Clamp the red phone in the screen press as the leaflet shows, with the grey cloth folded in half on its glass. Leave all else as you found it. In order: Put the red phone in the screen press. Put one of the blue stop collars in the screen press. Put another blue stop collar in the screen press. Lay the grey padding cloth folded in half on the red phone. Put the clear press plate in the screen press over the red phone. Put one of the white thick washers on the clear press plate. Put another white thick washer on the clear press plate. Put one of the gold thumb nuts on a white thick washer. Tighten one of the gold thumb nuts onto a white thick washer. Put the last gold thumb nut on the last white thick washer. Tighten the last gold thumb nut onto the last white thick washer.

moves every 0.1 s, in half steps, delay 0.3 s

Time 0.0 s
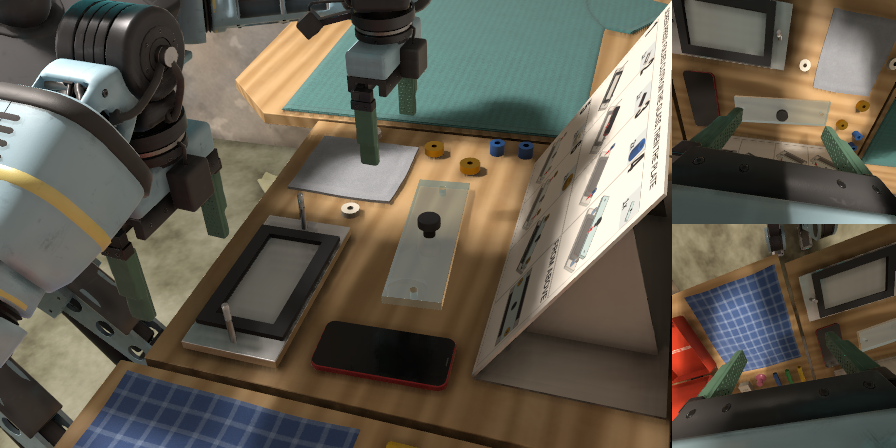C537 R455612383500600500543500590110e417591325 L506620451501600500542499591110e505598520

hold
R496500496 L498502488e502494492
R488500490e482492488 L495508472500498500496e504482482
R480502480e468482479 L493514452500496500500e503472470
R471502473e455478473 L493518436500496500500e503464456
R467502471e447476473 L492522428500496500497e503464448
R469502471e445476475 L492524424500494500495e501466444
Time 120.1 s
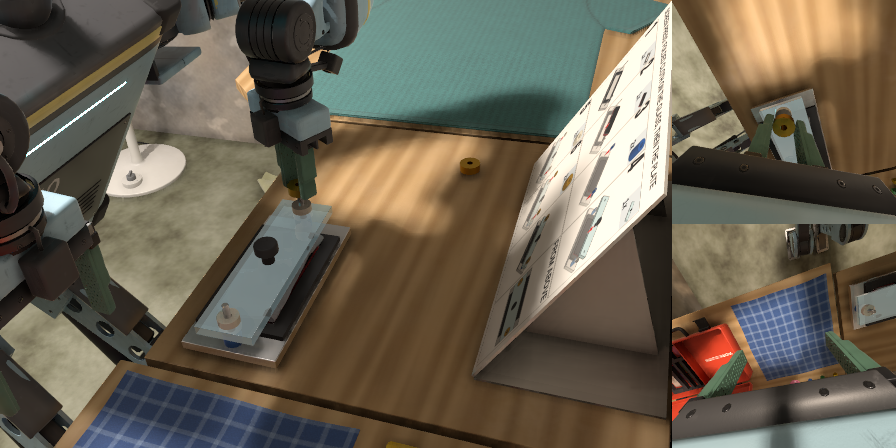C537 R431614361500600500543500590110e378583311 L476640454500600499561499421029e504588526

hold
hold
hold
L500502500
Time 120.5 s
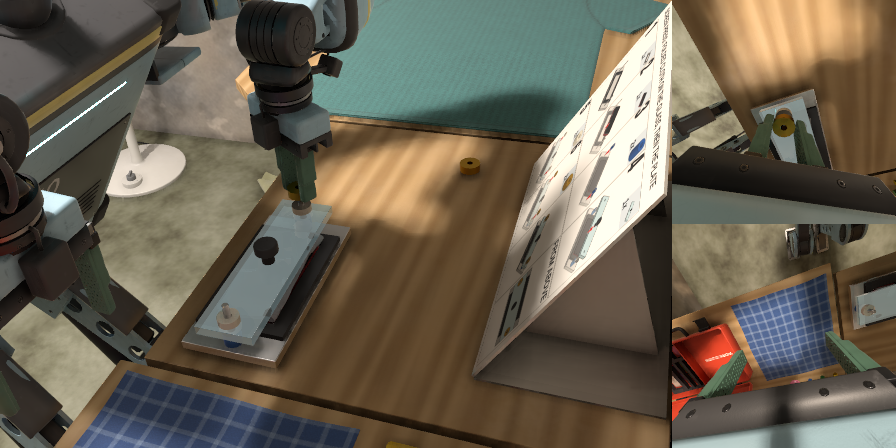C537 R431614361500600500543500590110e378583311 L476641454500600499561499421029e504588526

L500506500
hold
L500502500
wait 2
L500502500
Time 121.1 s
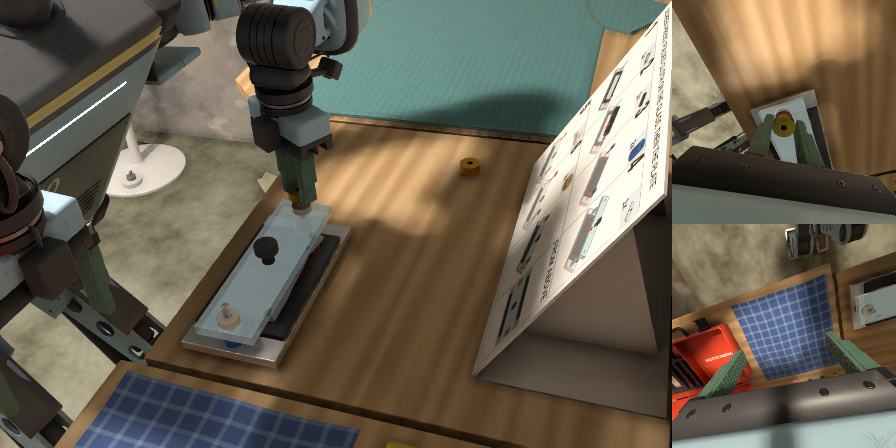C537 R431614361500600500543500590110e378583311 L476642454500600498561499421029e504589526

L500506500
hold
L500502500
hold
hold
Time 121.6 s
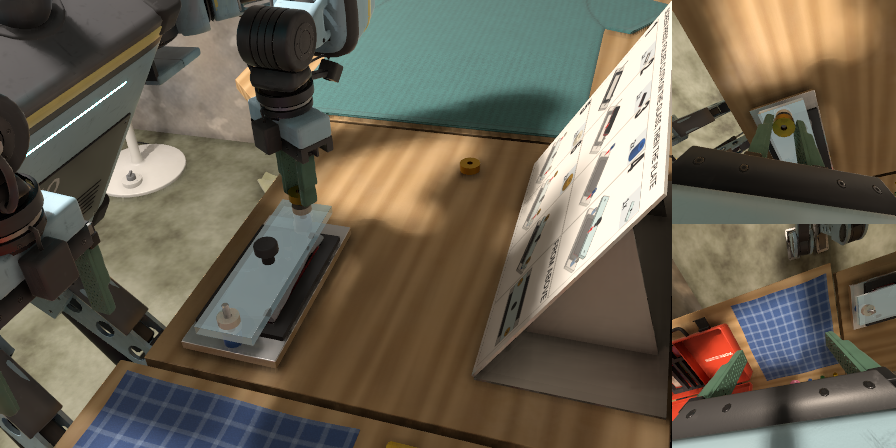C537 R431614361500600500543500590110e378583311 L476643454500600499561499421029e504589526

L500502500
L500504500
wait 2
L500506500502538500500
L500506500502576500500e502500500
L500506500500592500500
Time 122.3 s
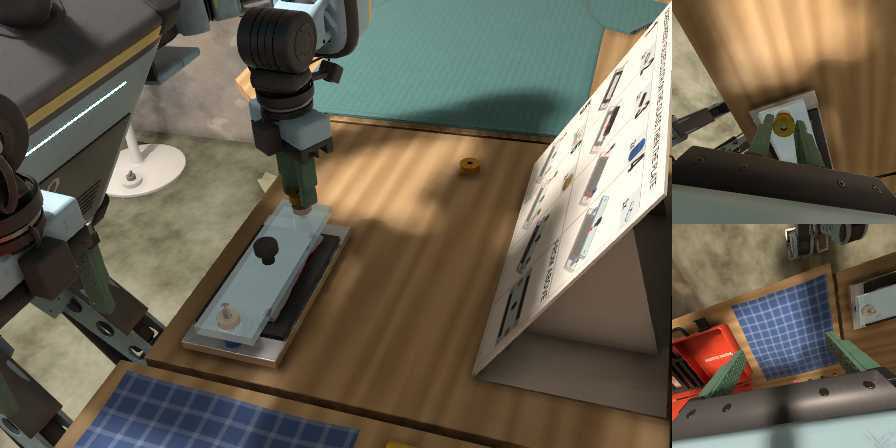C537 R431614361500600500543500590110e378583311 L476643454500600499561499421029e504589526

L500506500500594500500
L500506500500594500500
L500506500500590500500e500502502
L500506500500556500500
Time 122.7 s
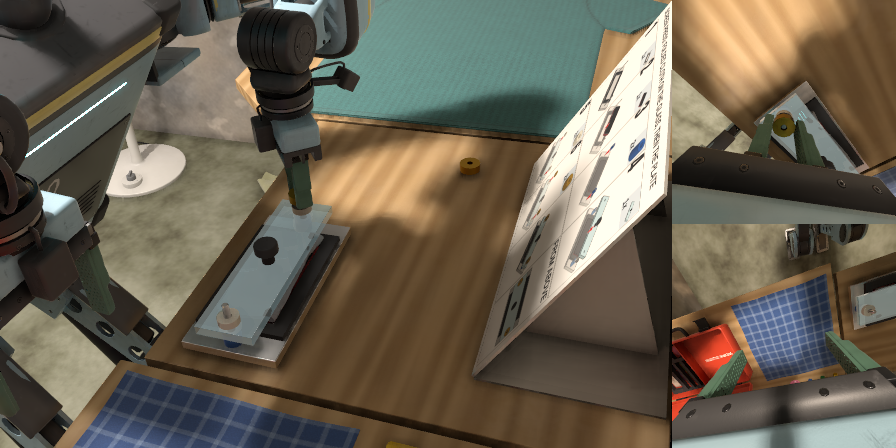C537 R431614361500600500543500590110e378583311 L476643453500600499513499401029e504590526

L500506500500522500500
hold
hold
L500506500500534500500
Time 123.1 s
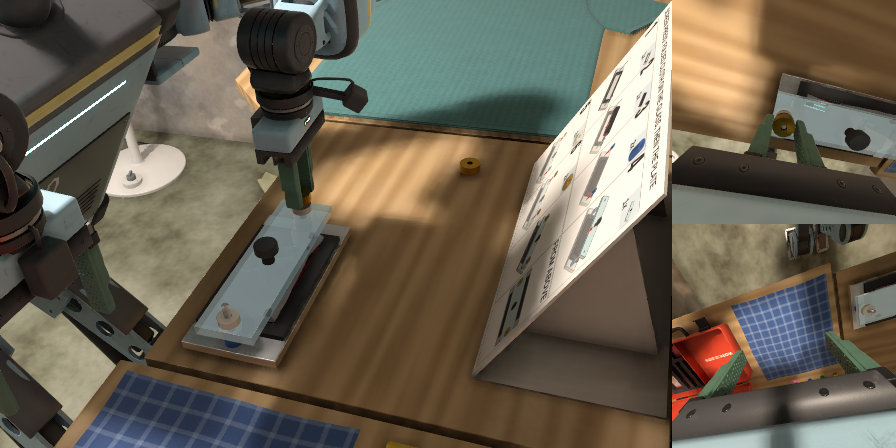C537 R431614361500600500543500590110e378583311 L475643453499600499464499407029e504590526

L500506500500568500500
L500504500500580500500
L500504502500582500500e498502498
L500504502500582500500
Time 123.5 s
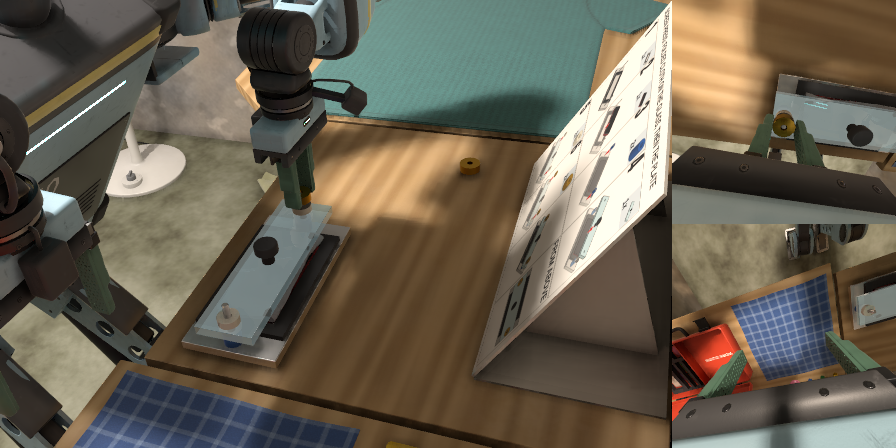C537 R431614361500600500543500590110e378583311 L475643453499600500448499415029e504591526

L500504502502584500500
L502504502502584500500
L502504502500578500500
L502504502500548500500e500500502
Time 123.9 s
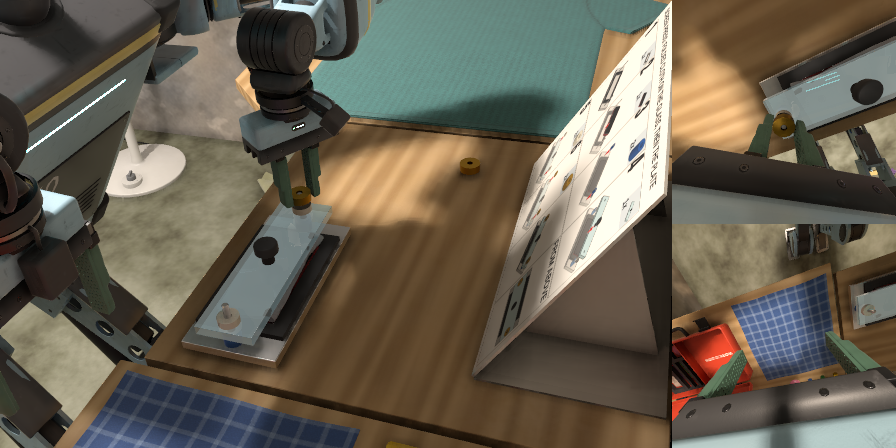C537 R431614361500600500543500590110e378583311 L474643454499600500409499460029e504591526

hold
hold
L502504502
L502504502502508500500
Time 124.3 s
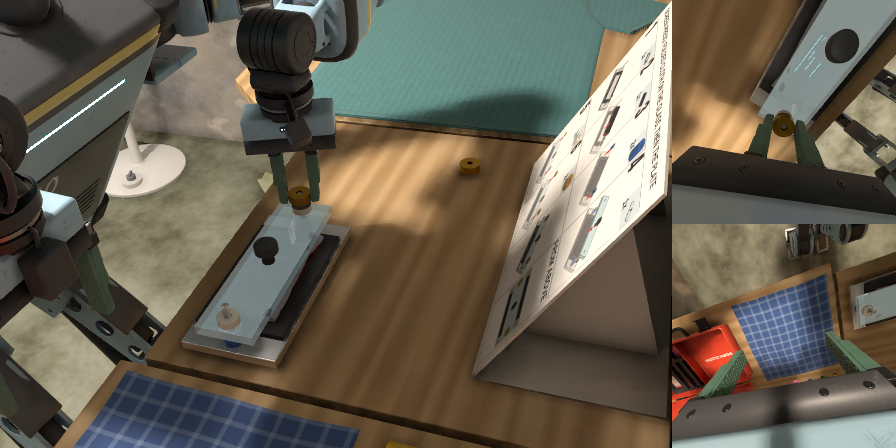C537 R431614361500600500543500590110e378583311 L474643454499600500400499503029e504592526

L502504502502540500500
L502504502500574500500
L502504502500590500500e498502498
L502504502500594498500
